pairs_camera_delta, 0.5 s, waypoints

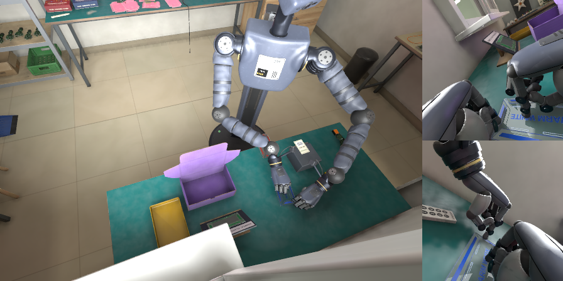R 357 251 1049, 15 84 52, 20 49 -85, 0, tips 21 44 80, 17 49 125, 6 44 74, -10 41 66, -22 39 60. L 388 290 1016, -41 58 71, 66 -35 66, 0, tips 21 -44 80, 18 -42 122, 6 -44 74, -10 -40 66, -22 -39 60. Base. Camera 1784, 6 -54 -84

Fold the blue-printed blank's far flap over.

R: position x=-3 y=+7 z=+9 rotation rx=+0.9 ry=-0.2 rz=+0.4 thumb thumb_x=+0 thumb_y=+0 thumb_z=+0 index index_x=+0 index_y=+1 index_z=+0 middle middle_x=+0 middle_y=+0 middle_z=+0 ring ring_x=+0 ring_y=+0 ring_z=+0 little little_x=+0 little_y=+0 little_z=-1 | L: position x=-1 y=+11 z=+13 rotation rx=-0.1 ry=-0.6 rz=+0.4 thumb thumb_x=+0 thumb_y=+0 thumb_z=+0 index index_x=+0 index_y=-3 index_z=+1 middle middle_x=+0 middle_y=+0 middle_z=+0 ring ring_x=+0 ring_y=+0 ring_z=+0 little little_x=+0 little_y=+0 little_z=-1 | base forward=+0 left=+0 turn_left=+0.0
